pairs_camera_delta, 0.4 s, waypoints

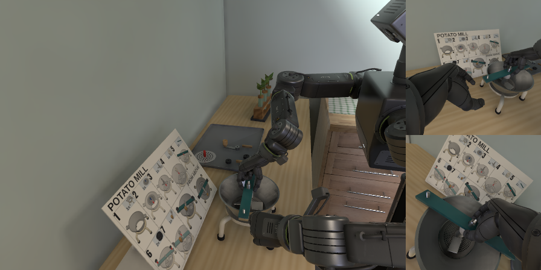R 142 163 784, 2 95 31, -96 -6 27, 14, tips 14 21 105, 14 58 105, 5 37 53, -8 36 47, -19 35 43. L 149 204 578, 27 37 89, 94 10 -33, 23, tips 13 -14 104, 13 -64 105, 5 -36 62, -8 -34 56, -17 -33 50. Base. Camera 1498, -7 -88 -47

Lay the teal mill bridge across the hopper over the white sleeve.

R: position x=+0 y=+1 z=+1 rotation rx=+0.0 ry=+0.0 rz=-0.1 grip=+7 thumb thumb_x=+0 thumb_y=-6 thumb_z=+0 index index_x=+0 index_y=+6 index_z=+0 middle middle_x=+0 middle_y=+0 middle_z=+1 ring ring_x=+0 ring_y=-1 ring_z=+1 little little_x=+0 little_y=+0 little_z=+1 | L: position x=+0 y=+0 z=+0 thumb thumb_x=+0 thumb_y=+0 thumb_z=+0 index index_x=+0 index_y=+0 index_z=+0 middle middle_x=+0 middle_y=+0 middle_z=-1 ring ring_x=+1 ring_y=+0 ring_z=+0 little little_x=+0 little_y=+0 little_z=+0 | base forward=+0 left=+0 turn_left=+0.0
